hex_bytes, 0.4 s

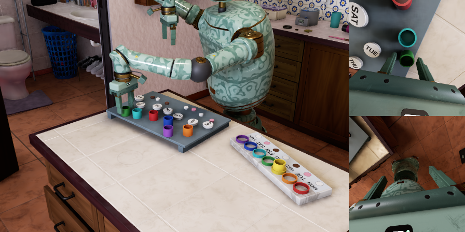R -31 477 1785, 0 100 0, -34 0 94, 110. L -198 637 1358, 0 100 0, -60 0 -80, 52. Base. Camera 701, 0 44 90, 100 1 0

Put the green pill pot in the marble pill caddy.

8008008008008008000007FE8078038127EA801B26800800800
